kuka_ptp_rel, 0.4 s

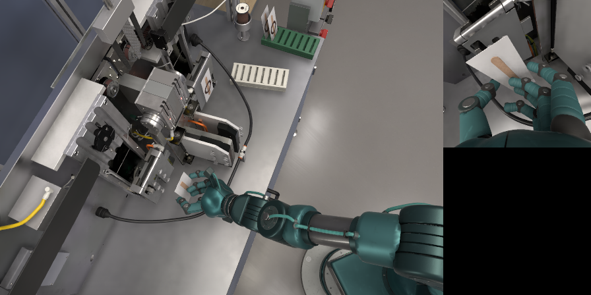R joints -52 23 116 9 -15 124, 478 509 132, 62 56 -55, 43 -83 -37, 21, tips 0 -42 144, 35 25 147, 12 -7 135, -12 1 141, -35 -17 119. Camera 228 425 1035, 35 -4 -94, -37 -92 -10

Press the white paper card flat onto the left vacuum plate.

PTP_REL {A1 -0.37, A2 3.66, A3 -1.77, A4 0.61, A5 -3.55, A6 0.82}
GRIP(21.1)
